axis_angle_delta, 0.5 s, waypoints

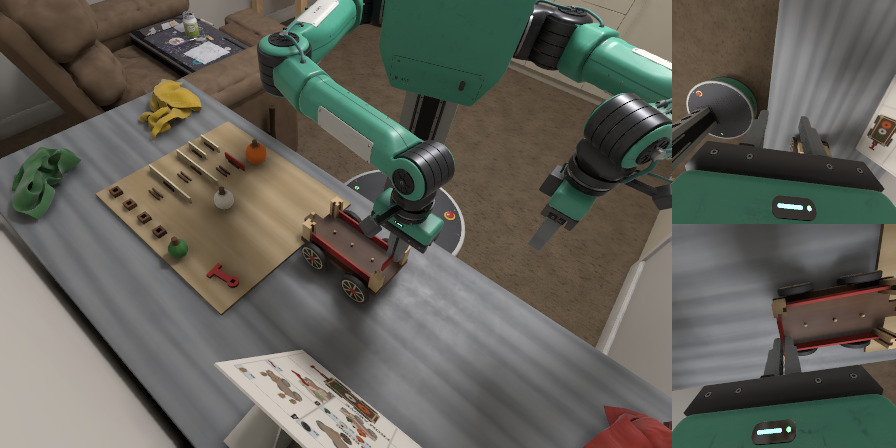R 679 43 128, 0 0 -100, -36 -93 0, 4. L 620 266 229, 1 -2 -100, 93 -37 1, 46. Camera 1125 46 724, -61 -17 -78, -34 94 6

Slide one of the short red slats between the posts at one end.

right position: -0.1 -0.2 -1.0; rotation: 0.78 0.62 0.00 0.7; gripper: 0.0
left position: 0.0 0.0 0.0
